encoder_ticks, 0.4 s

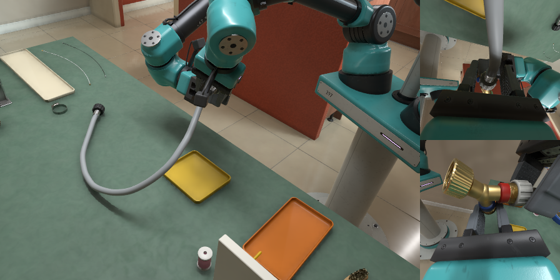R joints -3 64 56 58 100 43, 685 -26 171, -45 89 -7, 83 44 33, 25. L joints -20 52 65 5 65 53, 726 0 215, -6 -40 -92, 57 -76 29, 45. Camera 1038 581 617, -37 -67 -64, -90 43 6
2010,2771,2689,2711,3180,2533,25,1819,2636,2791,2103,2790,2651,45

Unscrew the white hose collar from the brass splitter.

2010,2770,2689,2712,3180,2532,0,1885,2565,2930,2461,2532,2243,45
